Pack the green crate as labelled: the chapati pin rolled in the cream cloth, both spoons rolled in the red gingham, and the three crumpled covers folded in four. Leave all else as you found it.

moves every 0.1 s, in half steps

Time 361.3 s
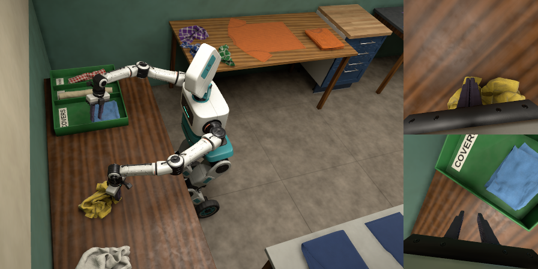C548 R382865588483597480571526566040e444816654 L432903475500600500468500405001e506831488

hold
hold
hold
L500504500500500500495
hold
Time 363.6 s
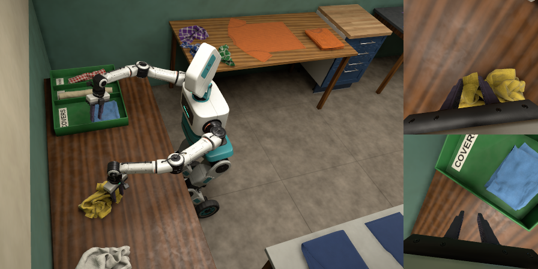C548 R382866588483597480571526566040e444816655 L432898476500600500444500417046e506828488

L502498501500518500500
L500500500
L500512500
L500526500
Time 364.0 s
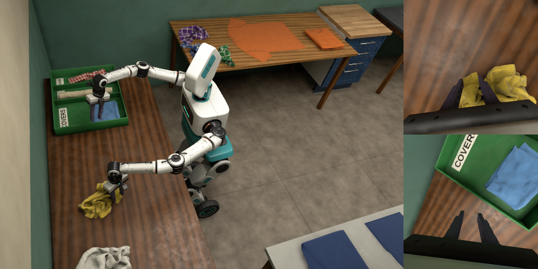C548 R382865588483597480571526566040e444816655 L432899476500600500437500422046e506829488

L500524500
L500514500
L500510500
L500510500
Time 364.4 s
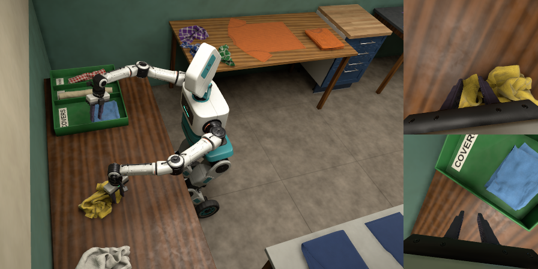C548 R382865588483597480571526566040e444816655 L432903476500600500437500422046e506831488

hold
L500506500
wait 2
L499506498500500500493
L497506497500500500490
L497506497
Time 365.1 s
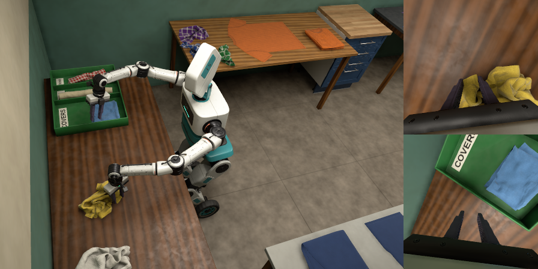C548 R382865588483597480571526566040e444816655 L432903475499600500438500422036e506831488

L499506496499500498493
L499506496
L499506496500500500495
L498506494
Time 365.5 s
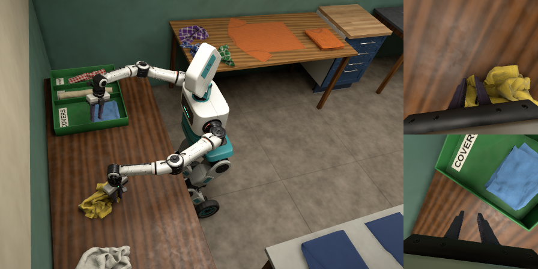C548 R382865588483597480571526566040e444816655 L431903475500600500437500422025e505831489

L498506494500500500495
L497506497499500498500
L499506496
hold
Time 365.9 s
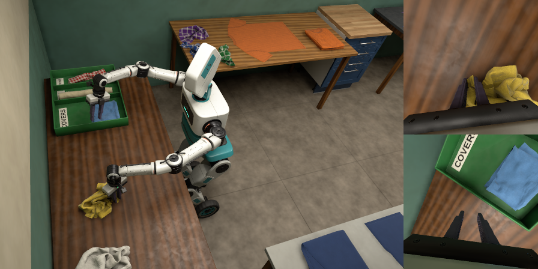C548 R382865588483597480571526566040e444816655 L431903474500600500437500422020e504831490

hold
hold
L499506498500500500495
hold
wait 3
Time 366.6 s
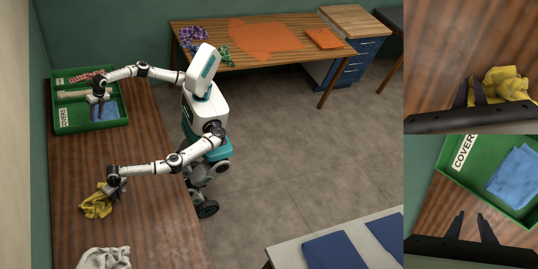C548 R382865588483597480571526566040e444816655 L431903474499600500437500422015e504831490

hold
L502506499499500498495
hold
hold
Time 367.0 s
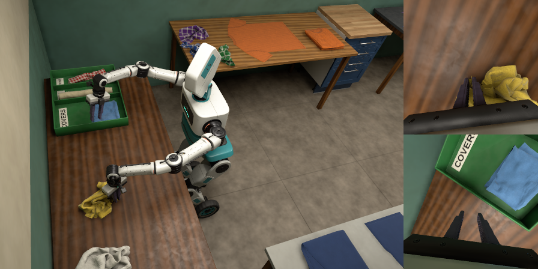C548 R382865588483597480571526566040e444816655 L431903474500600500437500422010e504831491

hold
L502506499500500500497
hold
hold
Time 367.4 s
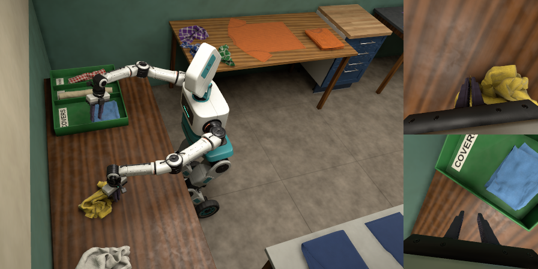C548 R382865588483597480571526566040e444816655 L431903474499600500437500422006e504831490

hold
L501506498499500498495
hold
hold
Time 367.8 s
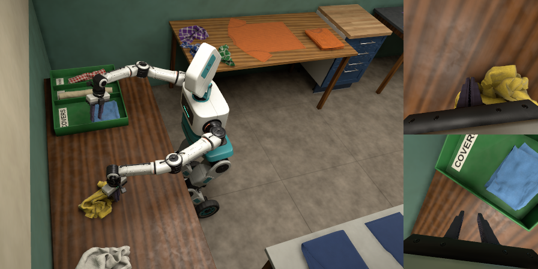C548 R382865588483597480571526566040e444816655 L430903474500600500437500422002e504831491

hold
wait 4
L502486501498500501500
L502466501499502502500
L503454503499502504500e518468484
